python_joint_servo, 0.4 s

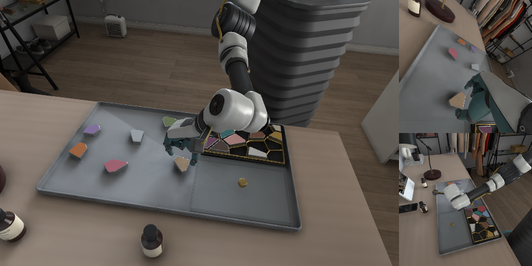R joints 15 30 61 -1 -101 125, 315 -567 42, 0 0 -100, -76 -65 0, 34, tips 15 13 124, 15 80 126, 6 43 74, -10 40 66, -22 39 59. Torso joints 429. Base. Camera 717 -700 544, -65 29 -70, 36 93 5
arm.servo_j([0.253, 0.519, 1.070, -0.015, -1.766, 2.190])
arm.gripper.move(0.034)
arm.move_thumb(0.015, 0.013, 0.124)
arm.move_index(0.015, 0.080, 0.126)
arm.move_middle(0.006, 0.043, 0.074)
arm.move_ring(-0.010, 0.040, 0.066)
arm.move_little(-0.022, 0.039, 0.059)
torso.move(0.429)
base.move(0.000, 0.000, 0.000)

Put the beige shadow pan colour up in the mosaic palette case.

arm.servo_j([0.279, 0.501, 0.997, -0.039, -1.714, 2.188])
arm.move_ring(-0.010, 0.041, 0.066)
